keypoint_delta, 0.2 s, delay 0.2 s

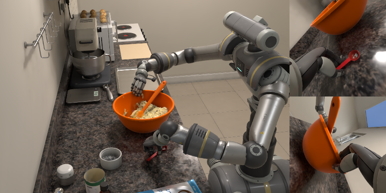R -54 751 1454, -36 71 -61, 21 -57 -79, 0, tips 13 30 104, 18 41 105, 4 43 105, -11 46 103, -23 39 91. L 21 847 1094, 4 100 6, 71 1 -71, 18, tips 13 -24 105, 20 -54 106, 6 -56 105, -9 -34 56, -18 -33 50. Camera 1769, -1 46 89, 100 3 0

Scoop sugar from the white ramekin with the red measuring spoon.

R499500500501501500501501500t503510497i500497499m500496498r500497499l501500500 L500502499490499511511500490t500495500i500509500m500508500r500500499l500500500
